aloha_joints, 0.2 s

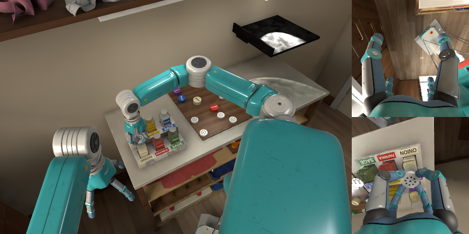R joints 89 43 -77 81 -86 87 -115, 534 -159 908, 0 -1 -100, 99 -16 0, 33, tips 0 -23 123, 23 0 123, 0 23 123, -23 0 122. L joints 111 50 -76 93 -65 97 -22, 445 126 1088, 0 0 -100, 0 -100 0, 126, tips 0 73 123, 73 0 123, 0 -73 123, -73 0 123. Torso joints 383. Base. Camera 153 285 1659, 28 -60 -75, -93 -36 -5
[1.938, 0.868, -1.326, 1.618, -1.138, 1.686, -0.380, 1.00, 0.000, 0.073, 0.123, 0.073, 0.000, 0.123, 0.000, -0.073, 0.123, -0.073, 0.000, 0.123, 1.553, 0.742, -1.341, 1.406, -1.497, 1.518, -2.006, 0.26, 0.000, -0.023, 0.123, 0.023, 0.000, 0.123, 0.000, 0.023, 0.123, -0.023, 0.000, 0.122, 0.383, 0.000, 0.000, 0.000]

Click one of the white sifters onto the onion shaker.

[1.937, 0.869, -1.326, 1.618, -1.137, 1.686, -0.380, 1.00, 0.000, 0.073, 0.123, 0.073, 0.000, 0.123, 0.000, -0.073, 0.123, -0.073, 0.000, 0.123, 1.546, 0.738, -1.343, 1.401, -1.504, 1.508, -2.015, 0.14, 0.000, -0.011, 0.118, 0.006, -0.001, 0.115, 0.000, 0.005, 0.114, -0.006, -0.001, 0.115, 0.383, 0.000, 0.000, 0.000]
